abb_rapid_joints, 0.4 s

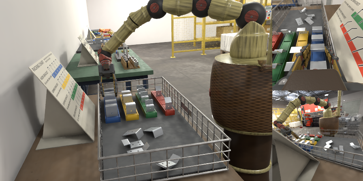R joints 6 73 5 53 42 83 -139, 729 109 109, -31 70 -64, 91 41 0, 55. Torso joints 289. Base. Camera 264 1210 500, 26 -91 -31, -97 -25 -6
MoveAbsJ [6.2,73.1,4.9,52.6,42.0,82.5,-138.9], vmax, fine, tool0;
g_MoveTo 55.4;
Set_torso [288.6];
Set_base [0.0,0.0,0.0];

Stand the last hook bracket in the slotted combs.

MoveAbsJ [6.2,74.2,5.0,51.8,42.1,82.3,-139.1], vmax, fine, tool0;
g_MoveTo 66.5;
Set_base [-0.2,-0.1,0.0];
